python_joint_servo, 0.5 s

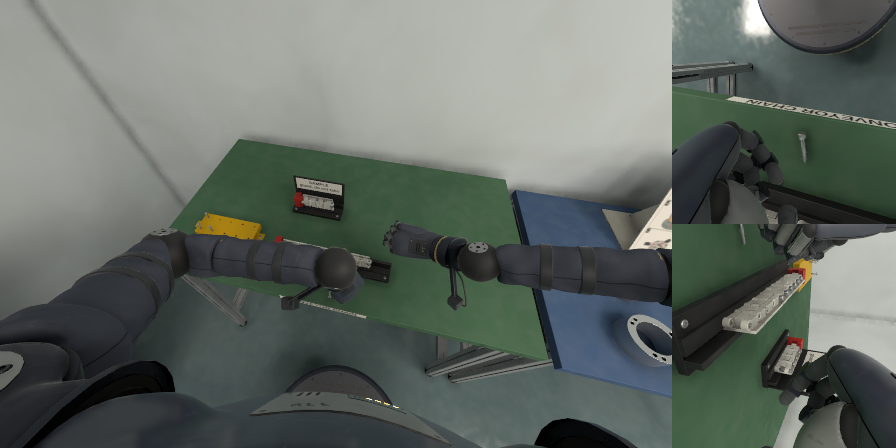R joints 78 54 -118 118 -14 -21 26, 499 -116 106, 76 6 -64, -7 100 0, 25, tips 15 19 124, 15 74 125, 7 44 74, -10 40 66, -22 39 59. L joints 51 24 -88 119 35 -93 -49, 390 52 63, 68 34 -65, 42 54 73, 10, tips 17 -29 106, 18 -65 107, 6 -43 74, -10 -40 66, -22 -39 60. Torso joints 769. Base. Head 7 54. Camera 123 8 651, 59 7 -81, 12 -99 0
right.servo_j([1.361, 0.945, -2.054, 2.068, -0.237, -0.370, 0.449])
right.gripper.move(0.025)
right.move_thumb(0.015, 0.019, 0.124)
right.move_index(0.015, 0.074, 0.125)
right.move_middle(0.007, 0.044, 0.074)
right.move_ring(-0.010, 0.040, 0.066)
right.move_little(-0.022, 0.039, 0.059)
left.servo_j([0.884, 0.419, -1.531, 2.083, 0.605, -1.615, -0.855])
left.gripper.move(0.010)
left.move_thumb(0.017, -0.029, 0.106)
left.move_index(0.018, -0.065, 0.107)
left.move_middle(0.006, -0.043, 0.074)
left.move_ring(-0.010, -0.040, 0.066)
left.move_little(-0.022, -0.039, 0.060)
torso.move(0.769)
base.move(0.000, 0.000, 0.000)
head.move(0.116, 0.936)

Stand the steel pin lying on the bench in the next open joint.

right.move_index(0.015, 0.075, 0.126)
right.move_middle(0.007, 0.044, 0.073)
right.move_ring(-0.010, 0.040, 0.065)
right.move_little(-0.021, 0.039, 0.059)
left.servo_j([1.004, 0.351, -1.722, 2.055, 0.686, -1.678, -1.260])
left.gripper.move(0.011)
left.move_thumb(0.018, -0.028, 0.106)
left.move_index(0.017, -0.065, 0.107)
left.move_middle(0.006, -0.043, 0.075)
left.move_ring(-0.011, -0.040, 0.066)
left.move_little(-0.021, -0.039, 0.060)
